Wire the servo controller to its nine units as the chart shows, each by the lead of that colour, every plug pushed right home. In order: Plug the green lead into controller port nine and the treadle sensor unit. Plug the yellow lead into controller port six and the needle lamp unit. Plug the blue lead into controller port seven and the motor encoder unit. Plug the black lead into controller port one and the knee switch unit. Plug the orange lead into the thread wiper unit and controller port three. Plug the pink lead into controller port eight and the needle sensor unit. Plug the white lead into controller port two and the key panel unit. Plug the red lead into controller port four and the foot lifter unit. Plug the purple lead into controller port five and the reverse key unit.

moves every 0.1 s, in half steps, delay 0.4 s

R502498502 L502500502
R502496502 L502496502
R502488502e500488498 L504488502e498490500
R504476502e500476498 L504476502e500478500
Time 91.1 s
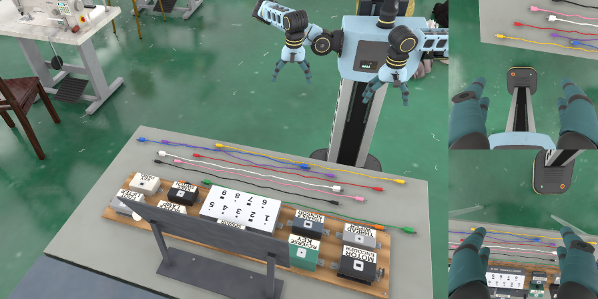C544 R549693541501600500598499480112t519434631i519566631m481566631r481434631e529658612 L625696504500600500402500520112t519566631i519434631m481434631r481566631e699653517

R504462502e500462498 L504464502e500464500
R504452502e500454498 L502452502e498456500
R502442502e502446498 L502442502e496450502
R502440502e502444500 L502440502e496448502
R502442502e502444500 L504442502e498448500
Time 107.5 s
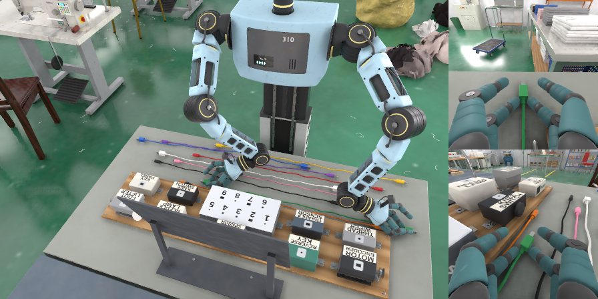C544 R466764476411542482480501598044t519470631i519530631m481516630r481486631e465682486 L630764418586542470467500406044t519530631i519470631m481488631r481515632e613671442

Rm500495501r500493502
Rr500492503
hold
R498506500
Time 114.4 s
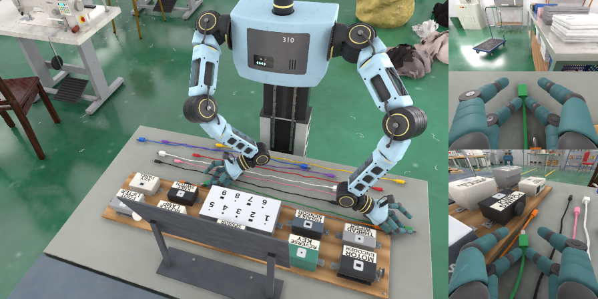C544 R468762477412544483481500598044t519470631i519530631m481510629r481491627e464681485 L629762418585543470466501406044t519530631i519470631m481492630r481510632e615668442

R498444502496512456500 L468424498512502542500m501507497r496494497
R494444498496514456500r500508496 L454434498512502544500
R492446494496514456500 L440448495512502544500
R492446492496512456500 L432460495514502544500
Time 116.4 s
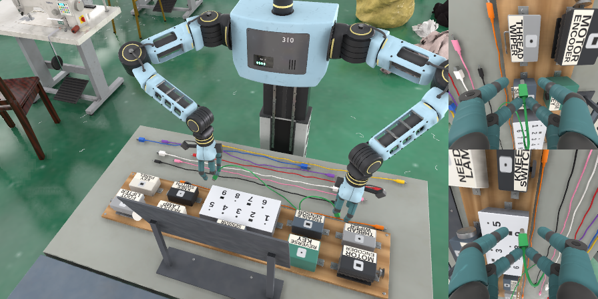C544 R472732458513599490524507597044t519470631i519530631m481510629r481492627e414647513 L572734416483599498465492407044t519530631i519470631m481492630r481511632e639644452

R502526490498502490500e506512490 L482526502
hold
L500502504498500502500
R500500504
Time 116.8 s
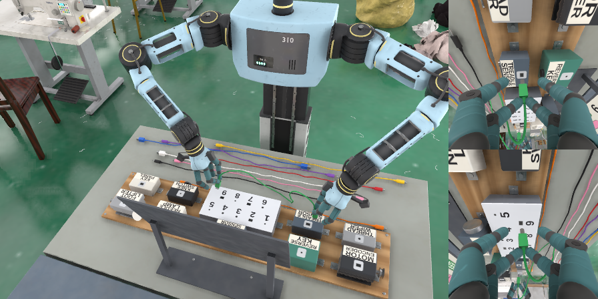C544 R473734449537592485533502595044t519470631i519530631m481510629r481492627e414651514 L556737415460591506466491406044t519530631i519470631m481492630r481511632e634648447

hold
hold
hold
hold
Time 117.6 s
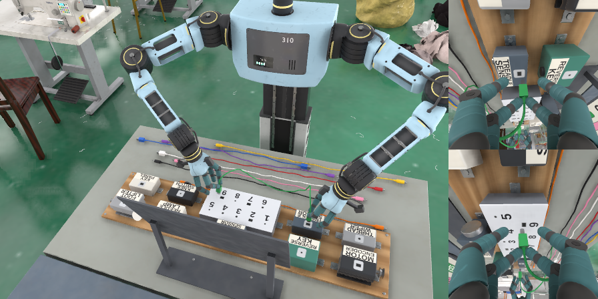C544 R473737448540591485533502594044t519470631i519530631m481510629r481492627e414651514 L554739415457590506467490406044t519530631i519470631m481492630r481511632e633649446

R504520498506492488500 L500518502
R502516500 L500516504
R500514502 L502512504
R500514502
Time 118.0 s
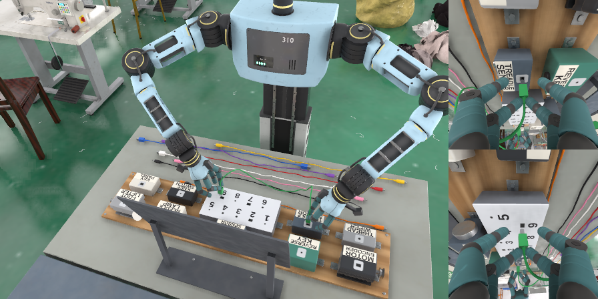C544 R474740447548587491527494596044t519470631i519530631m481510629r481492627e416655512 L554745416458590509468494405044t519530631i519470631m481492630r481511632e631652445

R500516500 Lm500505498
R500516500
Lm500504499
R500510502
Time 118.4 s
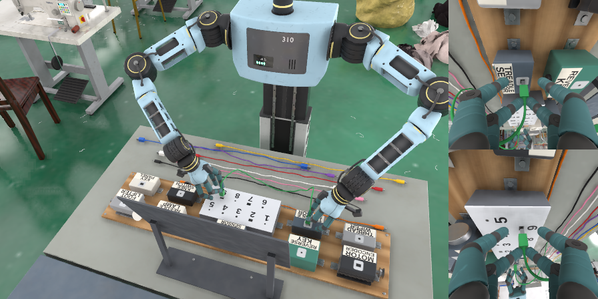C544 R475743448550586493525493596044t519470631i519530631m481510629r481492627e417657510 L554746416457590508468494405044t519530631i519470631m481493629r481512631e631652445

Rr500506497
hold
hold
R502500502r500506498 L500500502
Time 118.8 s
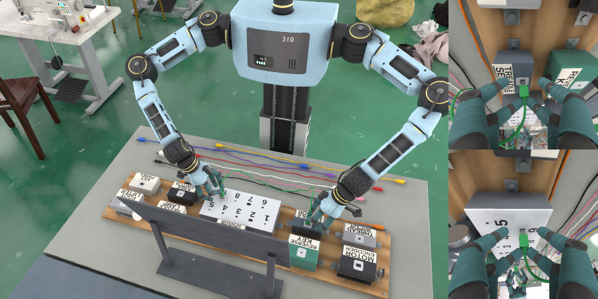C544 R475744447551586493526493596044t519470631i519530631m481511629r481493626e417658510 L554746416457590508468493405044t519530631i519470631m481493629r481512631e630652445

R502492502 L500492502
R500490500 L502492500
L506494502
R500498504 L506498504m500506498r500494497
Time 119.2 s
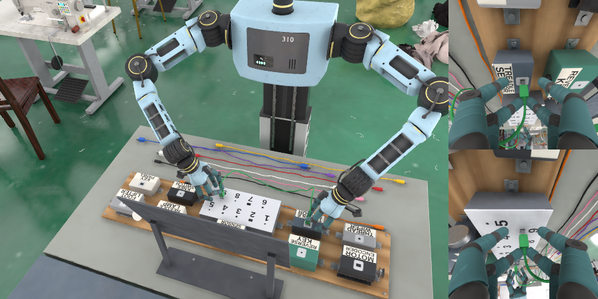C544 R474744447551586493526493596044t519470631i519530631m481511629r481492626e417658510 L554746416457590508468494405044t519530631i519470631m481493629r481512631e631652445

R500504506 L504502504
R500510504 L502508504
R500514502 L500514502r500493497
hold
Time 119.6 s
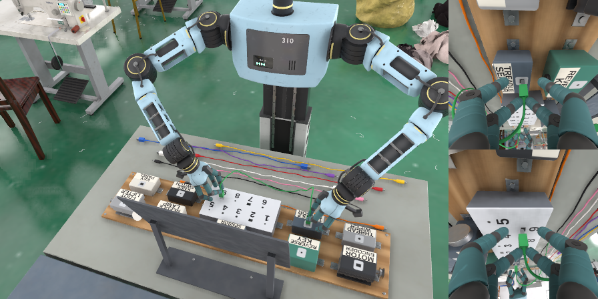C544 R474743447550586493526493596044t519470631i519530631m481511629r481492627e417657510 L555745416458590508468494405044t519530631i519470631m481492630r481511631e631652446

hold
hold
hold
R498508500 L500512500
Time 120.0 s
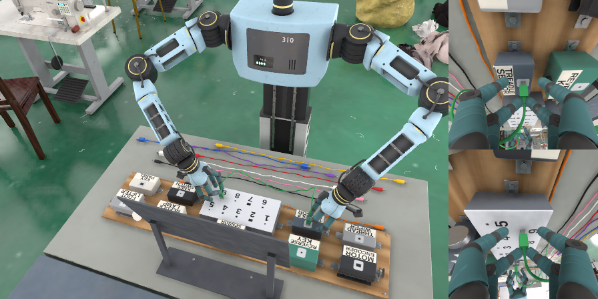C544 R474745447550586493525493596044t519470631i519530631m481511629r481492627e417658510 L555747416458590508468494405044t519530631i519470631m481493630r481512631e631652445

R498510498 L500520500
R498514500 L500528500
R500516500 L502532502
R500524500 L500530502r500493497
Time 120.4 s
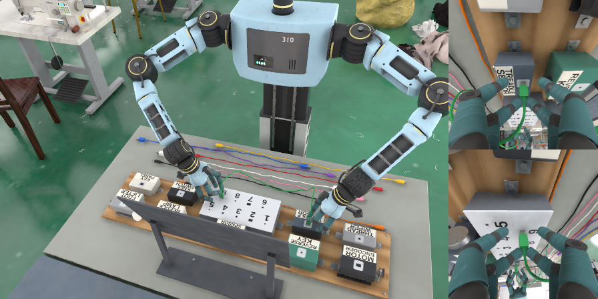C544 R474745447550586493526493596044t519470631i519530631m481511629r481492627e417658510 L555747416458590508468494405044t519530631i519470631m481493630r481511631e631652445

R500532500 L502522500
R500530500 Lr500492497
L502520498
L502510498e494496494
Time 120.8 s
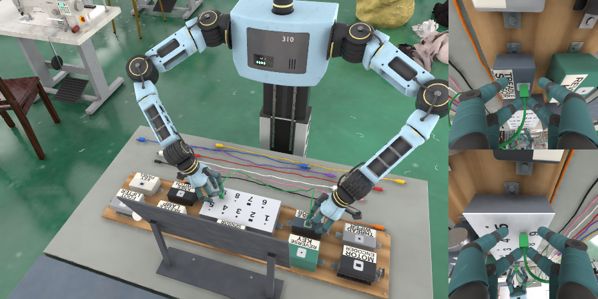C544 R474746447551586493525493596044t519470631i519530631m481511629r481493626e418659509 L555749417457590508468493405044t519530631i519470631m481494628r481512631e630654445

L502502498
R502512500 L502500498
R502504500
R502502500 L500502498
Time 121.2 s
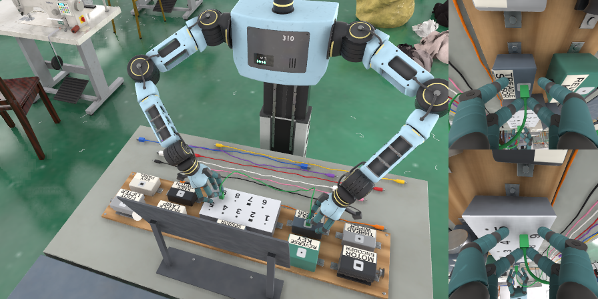C544 R474747447550586492526494596043t518471630i519530631m481511629r481493626e418659510 L555749417456590508468493405044t519530631i519470631m481494628r481513630e629654445

Lm500505498r500493497
Lm500506498
Lr500493496
hold
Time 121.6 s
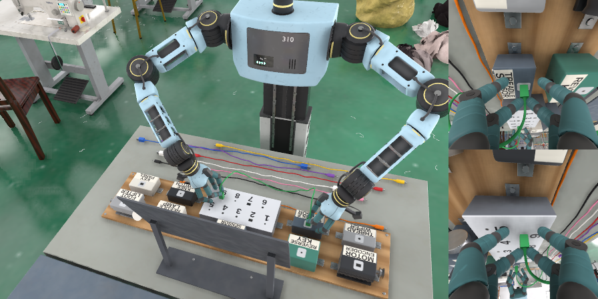C544 R474747447550586493526493596043t518471630i519530631m481512629r481493626e418659510 L555749417457590508468494405044t519530631i519470631m481493629r481512630e630653444

Lm500493501r500500501
Lm500489501r500501502
Lr500499502
R500504502 Lm500488501r500499502
Lm500499501r500499502
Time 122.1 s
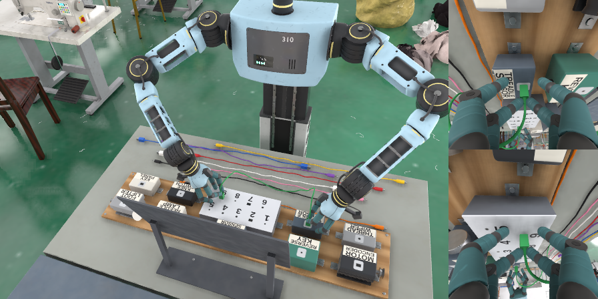C544 R474747447550586493525493596043t519471631i519530631m481512629r481493626e418659509 L555749416458590508468494405044t519530631i519470631m481493629r481512630e629653444

Lm500503500r500500501
Lm500506500
Lr500501499
Lr500503498
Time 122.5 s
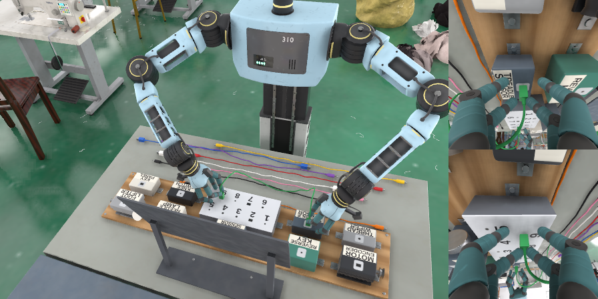C544 R474747447550586493525493596043t519471631i519530631m481512629r481493627e418659510 L555749416458590508468494405044t519530631i519470631m481481630r481512632e629653444

Lr500505498
Lr500505498
Lr500503499
Lr500499500
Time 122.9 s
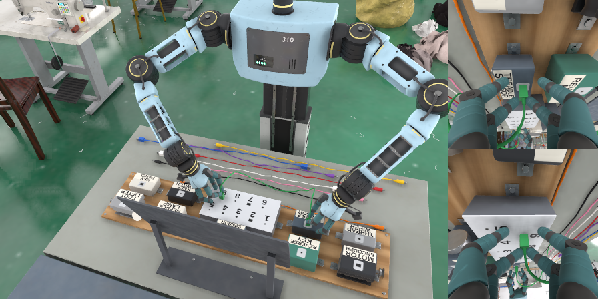C544 R474747447550586493525493596043t519471631i519530631m481512629r481493627e418659510 L555749416458590508468494405044t519530631i519470631m481487630r481512631e629653444

Lm500501500r500497501
Rt500501500m500502500r500493501 Lr500496501
Rt500501500m500503500r500489501
Rt500499500m500504500 Lr500496501
Rt500499500m500504500r500494501 Lr500495501
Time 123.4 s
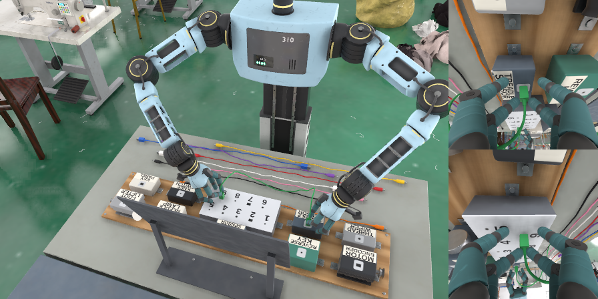C544 R474747447550586493525493596043t519471631i519530631m481512629r481493627e418659510 L555749416458590508468494405044t519530631i519470631m481487630r481515630e629653444

Rt500499500m500502500r500501500 Lm500501501r500494500
Rm500499500r500503500 Lr500493499
Rr500504500 Lm500502501r500493498
Rm500497500 Lr500494497
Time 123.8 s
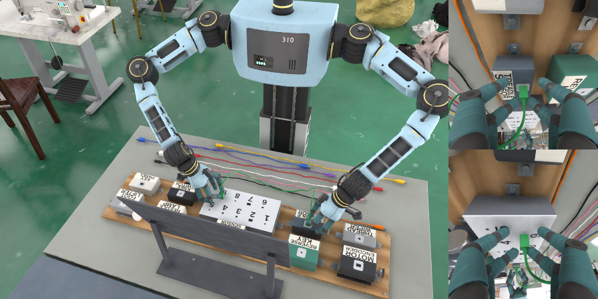C544 R474747447550586493526493596042t518472630i519530631m481515629r481483628e418659510 L555749416458590508468494405044t519530631i519470631m481487630r481513632e629653444

Rm500497500 Lm500503500r500496497
Rm500496500 Lm500503498r500499497
Rm500494500 Lm500504497r500500497
Rm500494499 Lm500502497
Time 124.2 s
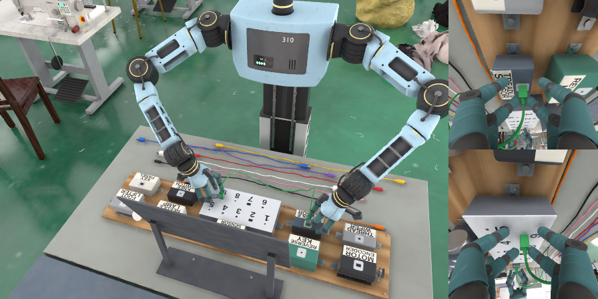C544 R474747447550586493526493596043t518471630i519530631m481515629r481487628e418659510 L555749416458590508468494405044t519530631i519470631m481487632r481512632e630653444

Rm500494498
Rm500494497
R500500500m500495496 L502496500m500498502r500499503
R490480502502500500500m500497497 L508478500m500498503r500495502
R480456504502500504500m500499497 L518454498498500496500r500493501
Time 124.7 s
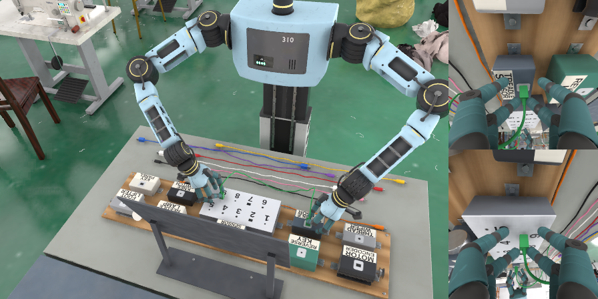C544 R474747447550586493525493596043t518471630i519530631m481513630r481487628e418659510 L555749416458590508468494405044t519530631i519470631m481489630r481513629e629653444

R470424506506502514500m500501498 L528424498496500486500r500497501
R468408514510502526500m500502501r500500501 L536406504494500476500m500501499r500501500
R478414526512502534500m500502503r500500502 L544416516492500466500r500504500
R490434540514500540500m500499503r500500502 L552438529490498460500
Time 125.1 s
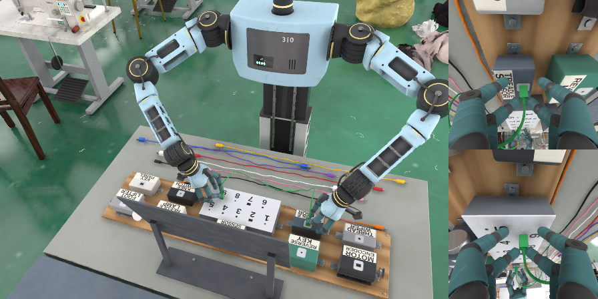C544 R473746447550586494525492596043t518471630i519530631m481511628r481487628e417657511 L556747416458590508468494405044t519530631i519470631m481487631r481511631e631651445

R503460556516502542500m500500503r500501502e500458484 L560470543488498458500
R511480568516502544500 L565494551488498458500
R517496576516502544500 L569510559488498456500r500501500
R519508580516500544500r500500501 L571518561488498456500
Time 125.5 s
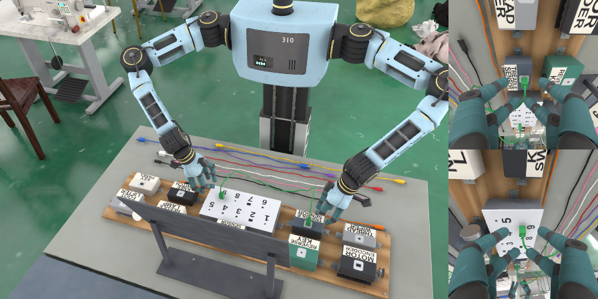C544 R468732450536593497528492596043t518471630i519530631m481512628r481487629e414648513 L563733417472596504468495406044t519530631i519470631m481488631r481511631e637644449

R519518582516502544500 L569522563488498456500
R519524580516502546500 L567524563488498456500
R521528578516502546500 L567524565488498456500
R521530576516500546500 L567524563488500456500
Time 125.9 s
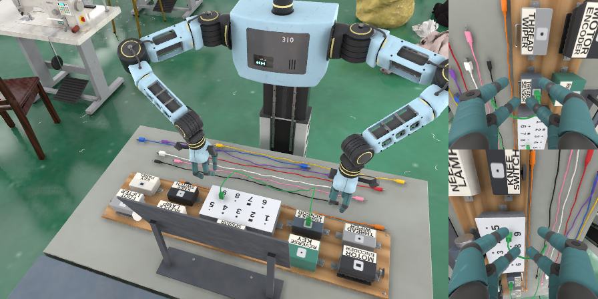C544 R470728462511599506531491595043t518471630i519530631m481512631r481488630e415644509 L575732425496600497468496405044t519530631i519470631m481488631r481512631e641643453

R523532578516502544500e561532425 L567526563488500456500
R523530578516502544500 L567526563488498456500
R523532578516502544500 L567526565486498456500
R523532576516500544500 L567526565486498456500
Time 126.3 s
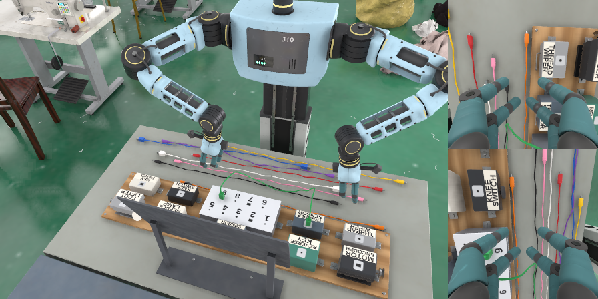C544 R472733475484598515535492593043t518471630i519530631m481512631r481487631e421647499 L587736436522597489468497405044t519530631i519470631m481488631r481512631e641646453

R523532576514502544500 L565528565488498456500
R523532576514502544500 L565528565488498456500
R523534576514502542500 L565528565488498456500
R521536578516502542500 L565528565488498456500
